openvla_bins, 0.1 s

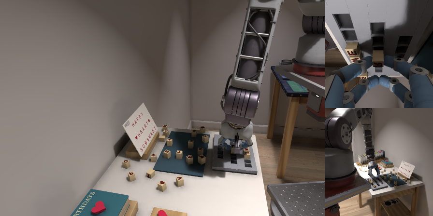R 246 119 786, 18 54 82, -97 -3 23, 13, tips 19 -15 146, 18 14 146, -18 7 143, -18 -6 143. Base. Camera 491, -6 -91 -40

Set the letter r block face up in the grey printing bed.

128 130 129 128 128 128 0 128 128 128 128 128 128 128 128 128 128 128 128 128 128 128
